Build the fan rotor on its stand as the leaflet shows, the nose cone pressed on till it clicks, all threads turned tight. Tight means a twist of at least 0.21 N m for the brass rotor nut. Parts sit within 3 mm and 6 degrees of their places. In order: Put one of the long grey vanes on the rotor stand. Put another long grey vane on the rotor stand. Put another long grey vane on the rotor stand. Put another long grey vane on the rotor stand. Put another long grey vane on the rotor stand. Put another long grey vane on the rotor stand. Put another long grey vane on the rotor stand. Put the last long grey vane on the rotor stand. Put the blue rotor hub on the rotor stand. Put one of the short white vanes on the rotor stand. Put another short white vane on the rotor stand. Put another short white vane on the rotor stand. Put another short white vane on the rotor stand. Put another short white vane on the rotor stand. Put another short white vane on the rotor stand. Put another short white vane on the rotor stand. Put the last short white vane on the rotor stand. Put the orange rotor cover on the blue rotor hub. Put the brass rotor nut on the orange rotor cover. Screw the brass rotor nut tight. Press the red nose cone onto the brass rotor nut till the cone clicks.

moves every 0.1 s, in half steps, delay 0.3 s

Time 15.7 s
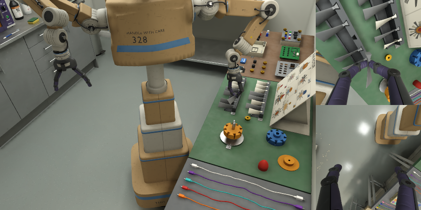C539 R396660485500600500599500511126t500426646i500574647e364568525 L596732542516597484570477432000t500507645i500493646e626624570

L497496457501414498500
L496496454504408498500e469516409
L494494450503402499500e468490406
L496492447503398499500e469472413
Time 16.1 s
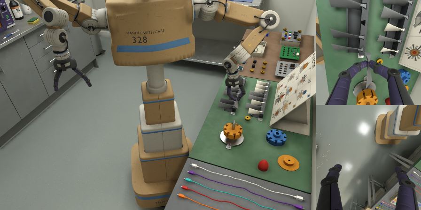C539 R396660485500600500599500511126t500426646i500574647e364568525 L595731533522597494596477481000t500507645i500493646e623633553

L495494449503400499500e472472431
L496494447501400498500e476482449
L495494449501400498500
L496492450500400500500
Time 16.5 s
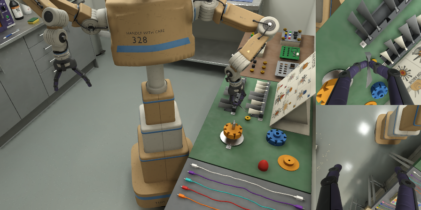C539 R396660485500600500599500511126t500426646i500574647e364568525 L594730522521597511585477548000t500507645i500493646e618632535

L496492450498402499500
L496494450498402499500
L496498454500408500500e488498481
L497500457500414500500e489496482
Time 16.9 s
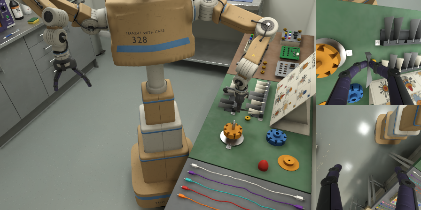C539 R396660485500600500599500511126t500426646i500574647e364568525 L593729511508597523529475592000t500507645i500493646e614630528

L497504461498426499500e492504491
L498508471498442499500
L499512481500460500500
L499514490499476502500
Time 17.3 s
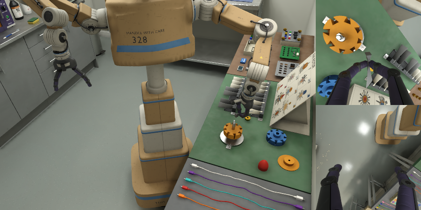C539 R396660485500600500599500511126t500426646i500574647e364568525 L592729500492597524463475589000t500507645i500493646e611630524

L499512497498488499500
L499508502
L499504502
hold
